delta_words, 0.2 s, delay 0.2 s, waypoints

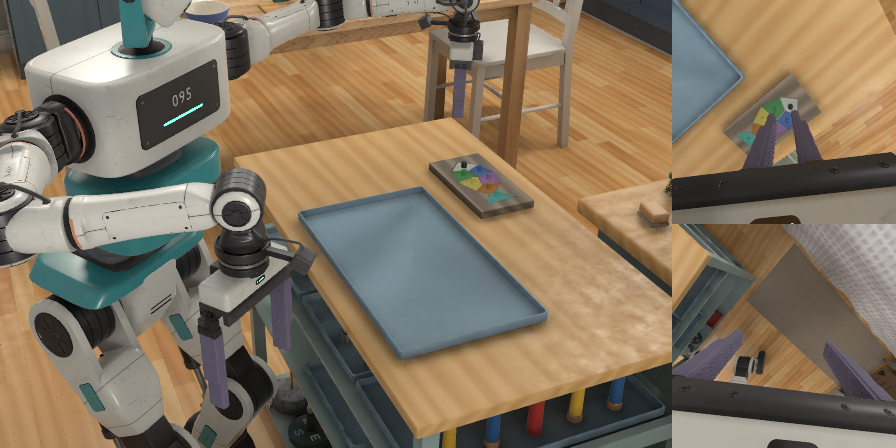R -122 808 968, 0 100 0, -54 0 -84, 128. L 265 860 1919, 0 100 0, 16 0 99, 24. Base. Camera 1032, -1 52 86, 100 1 0

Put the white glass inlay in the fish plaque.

done
